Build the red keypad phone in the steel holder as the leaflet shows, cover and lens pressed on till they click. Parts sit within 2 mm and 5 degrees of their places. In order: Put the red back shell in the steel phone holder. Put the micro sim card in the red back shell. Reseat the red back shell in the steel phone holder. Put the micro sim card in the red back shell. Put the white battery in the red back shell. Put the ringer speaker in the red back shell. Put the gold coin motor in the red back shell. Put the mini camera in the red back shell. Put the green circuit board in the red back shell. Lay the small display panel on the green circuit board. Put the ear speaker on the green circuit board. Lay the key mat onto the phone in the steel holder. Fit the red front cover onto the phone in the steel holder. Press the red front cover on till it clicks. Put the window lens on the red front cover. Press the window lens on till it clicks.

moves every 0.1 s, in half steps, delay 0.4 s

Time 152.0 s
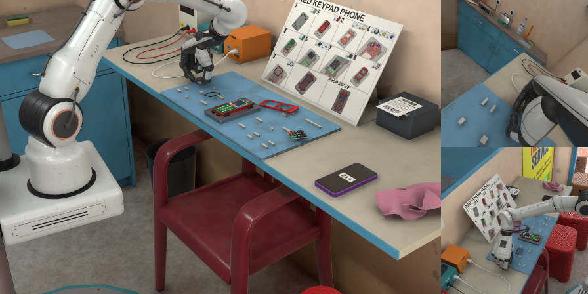C529 R478697698497600496432501573000t525552655i526582657m509562605r486557594l470556585e440596610

Rl501500497
hold
Rm500500499r500501499
hold
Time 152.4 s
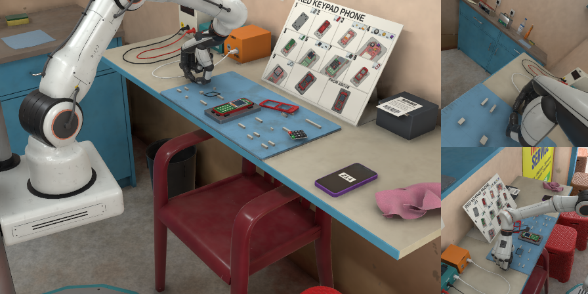C529 R478697699497600496432501573000t525551654i526581656m509562603r486557591l469556583e440596610

R499496496
R499490496
R500476498
R500460498
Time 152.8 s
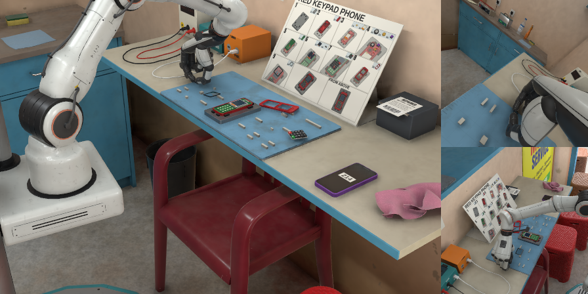C529 R478697699497600496432501573000t525551654i526581657m509562600r486558589l470556580e440596610

R508450486
R526444464500504500500
R544454443500506502500
R555478428500506502500
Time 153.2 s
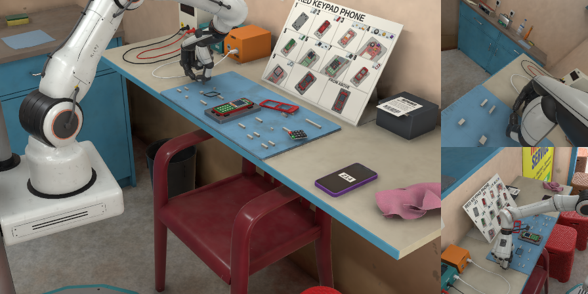C529 R478693698497600496432501573000t525551655i526581657m509562600r486558589l470556580e439595609

R562496419500508500500
R561500417498508500500
R563498416498508500500
R563500418498508500500
